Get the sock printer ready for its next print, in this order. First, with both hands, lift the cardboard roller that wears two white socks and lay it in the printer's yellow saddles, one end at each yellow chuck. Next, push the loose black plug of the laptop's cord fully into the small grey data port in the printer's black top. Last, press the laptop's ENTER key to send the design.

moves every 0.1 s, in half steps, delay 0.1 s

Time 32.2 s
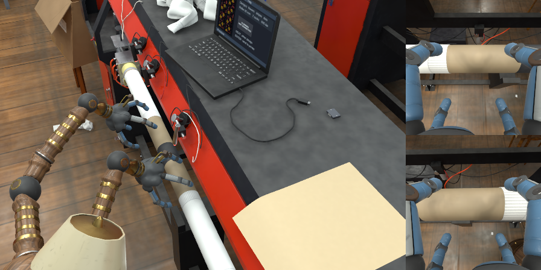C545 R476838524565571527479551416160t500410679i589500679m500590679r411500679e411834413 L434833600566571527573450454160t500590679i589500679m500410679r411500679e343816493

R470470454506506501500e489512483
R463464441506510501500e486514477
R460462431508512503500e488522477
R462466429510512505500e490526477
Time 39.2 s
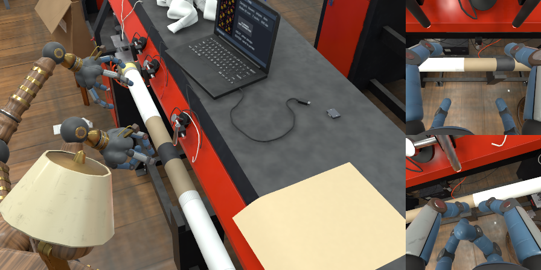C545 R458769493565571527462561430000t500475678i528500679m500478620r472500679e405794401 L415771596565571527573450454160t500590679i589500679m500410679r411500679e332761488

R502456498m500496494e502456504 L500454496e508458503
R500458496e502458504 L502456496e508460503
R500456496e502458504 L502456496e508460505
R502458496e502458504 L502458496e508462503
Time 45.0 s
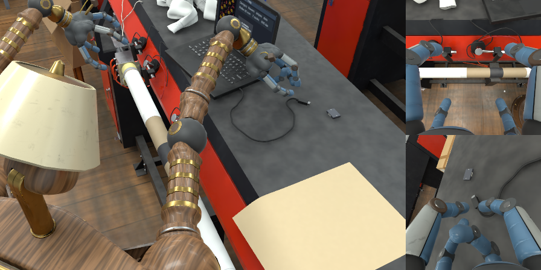C545 R577723535575562476441579519000t500475678i528500679m500474613r472500679e495708454 L415725596565571527573450454160t500590679i589500679m500410679r411500679e331714487

R499498488
hold
hold
hold
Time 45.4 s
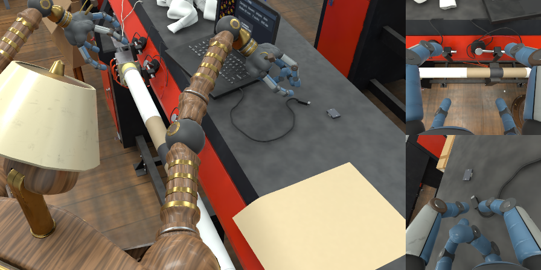C545 R577723535575562476441579519000t500475678i528500679m500474613r472500679e493709455 L415725596565571527573450454160t500590679i589500679m500410679r411500679e331714487

R513508489
R527518484502498500500
R537528481502496500500
R539532481500494500500
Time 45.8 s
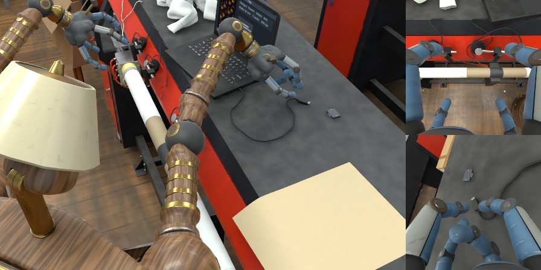C545 R580725534575562477441579519000t500475678i528500679m500474613r472500679e493712455 L415725596565571527573450454160t500590679i589500679m500410679r411500679e331714487

R529528484
R517520489
R507514491
R503510492
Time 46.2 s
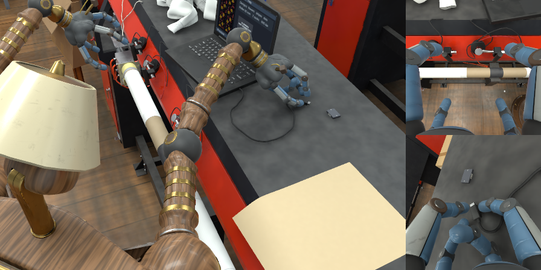C545 R586732532576562479440578517000t500475678i528500679m500474613r472500679e491718454 L415725596565571527573450454160t500590679i589500679m500410679r411500679e331714487

R501504494
hold
hold
hold
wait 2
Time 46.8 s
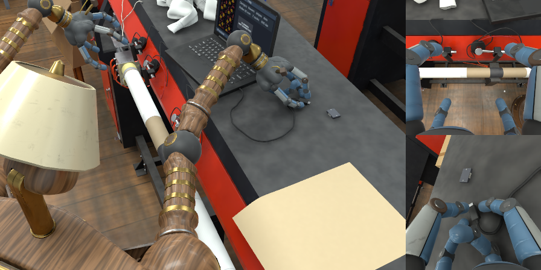C545 R587733531576562479441579517000t500475678i528500679m500474613r473500679e491719454 L415725596565571527573450454160t500590679i589500679m500410679r411500679e331714487

R502500496
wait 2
R501498494i499501500
R501496494
hold
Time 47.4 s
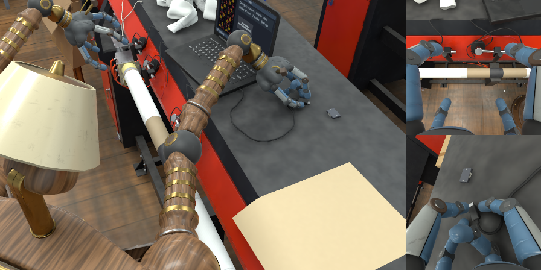C545 R587733531576562479441579517000t500475678i528500679m500474613r473500679e491719454 L415725596565571527573450454160t500590679i589500679m500410679r411500679e331714487

hold
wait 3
Ri495500500r505500500
hold
Ri495500500r505500500
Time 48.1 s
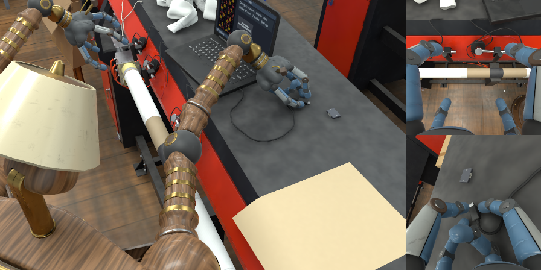C545 R587733531576562479441579517000t500475678i525500679m500474613r475500679e491719454 L415725596565571527573450454160t500590679i589500679m500410679r411500679e331714487

Ri495500500r505500500
Ri495500500r505500500
Ri495500500r505500500
Ri493500498r506500499
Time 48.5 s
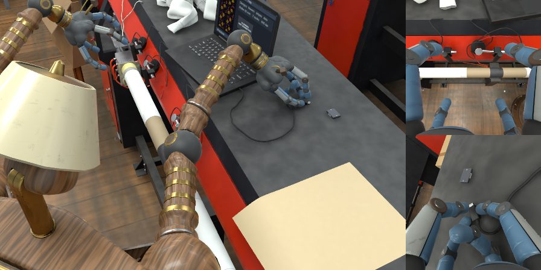C545 R587733531576562479441579517000t500475678i519500679m500474613r481500679e491719454 L415725596565571527573450454160t500590679i589500679m500410679r411500679e331714487

Ri492500497r507500498
Ri492499496r508500497
Ri492499497r508500497
hold
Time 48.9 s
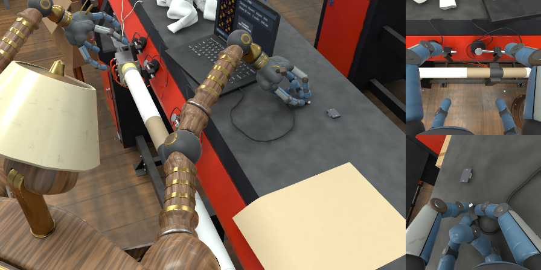C545 R587733531576562479441579517000t500475678i517500679m500474613r483500680e491719454 L415725596565571527573450454160t500590679i589500679m500410679r411500679e331714487

hold
R501488494i492500496
R501474492502502500500
R505460490512508499500
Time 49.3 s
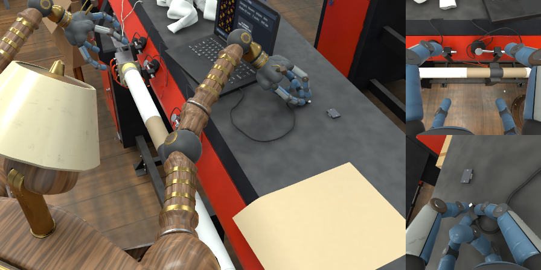C545 R587731531576562479441579517000t500475678i517499680m500474613r483500680e491719454 L415725596565571527573450454160t500590679i589500679m500410679r411500679e331714487

R511454487526514498500
R517458483540522497500
R520466480550528498500
R522472478554532498500
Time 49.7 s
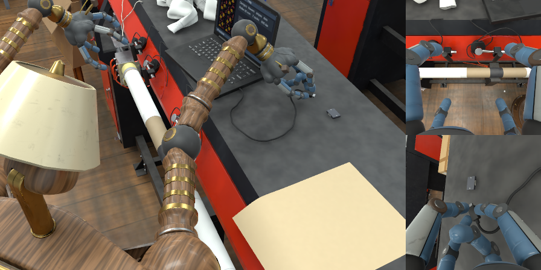C545 R589722529574565483446572543000t500475678i517499680m500474613r483500680e491714455 L415725596565571527573450454160t500590679i589500679m500410679r411500679e331714487

R522474478554532498500
R522484478552534498500
R522492480552534500500
R522498480552534502500
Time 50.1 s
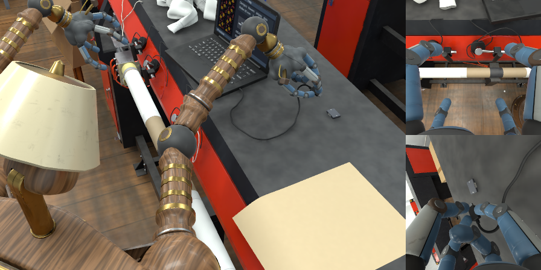C545 R594718526572569492463547580000t500475678i517499680m500474613r483500680e488714454 L415725596565571527573450454160t500590679i589500679m500410679r411500679e331714487

R522498478552536504500
R522498478551536506500
R522498478551536506500
R520498478549536508500
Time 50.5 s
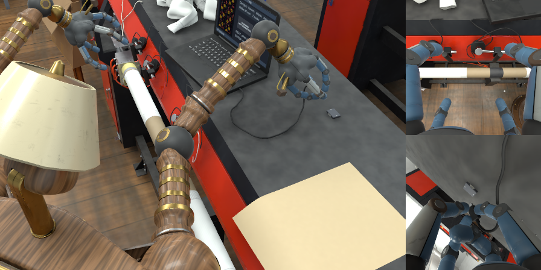C545 R599718523569573502487509599000t500475678i517499680m500474613r483500680e486715454 L415725596565571527573450454160t500590679i589500679m500410679r411500679e331714487

R520498480549536510500
R522496480549538512500
R522498478549538512500
R524498478547538512500
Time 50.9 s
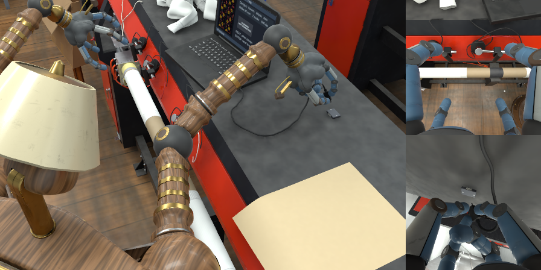C545 R603718519564576511517472594000t500475678i517499680m500474613r483501680e485714454 L415725596565571527573450454160t500590679i589500679m500410679r411500679e331714487

R522498478547540516500e516496503
R524498478546540518500e518494501
R522498480544536516500e512490501
R517498485537530513500e506486501
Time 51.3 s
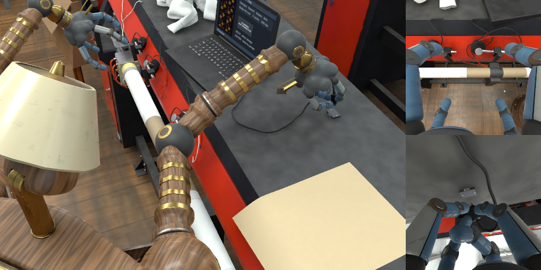C545 R608718516560578520548446569000t500475678i517499680m500474613r483501680e486712454 L415725596565571527573450454160t500590679i589500679m500410679r411500679e331714487

R511498487527522510500e502492500
R505498492512512505500
R503500494
R502498496500500500500
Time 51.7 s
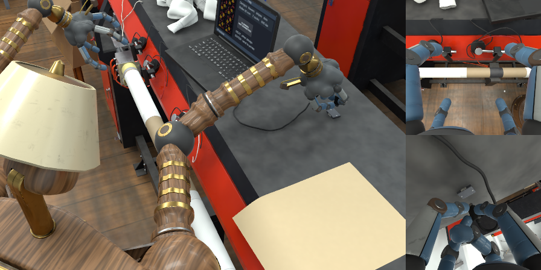C545 R610718514558578524560439552000t500475678i517499680m500474613r483501680e486710454 L415725596565571527573450454160t500590679i589500679m500410679r411500679e331714487

hold
hold
hold
hold
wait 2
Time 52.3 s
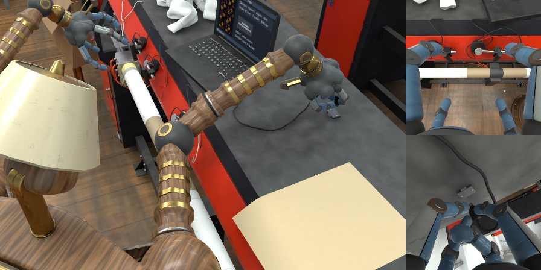C545 R610718514558578524560439552000t500475678i517499680m500474613r483501680e486710454 L415725596565571527573450454160t500590679i589500679m500410679r411500679e331714487

hold
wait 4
R501512494508504495500
R500526494513508493500
R498532496513510491500
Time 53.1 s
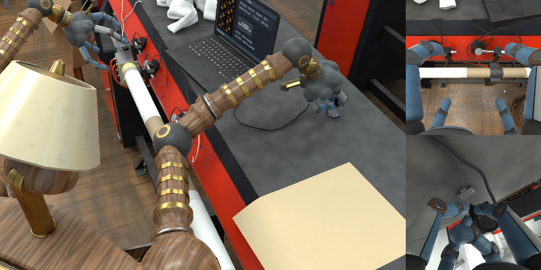C545 R610720514560576526559436549000t500475678i517499680m500474613r483501680e485712454 L415725596565571527573450454160t500590679i589500679m500410679r411500679e331713487

R498528496511508491500
R500520494507504493500
R501506494
hold
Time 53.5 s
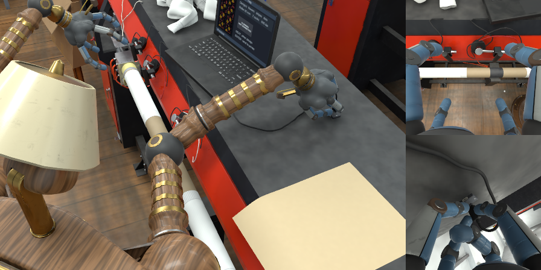C545 R609725514565571528558430542000t500475678i517499680m500474613r483501680e479721453 L415725596565571527573450454160t500590679i589500679m500410679r411500679e331713487

hold
hold
hold
R500498498
hold
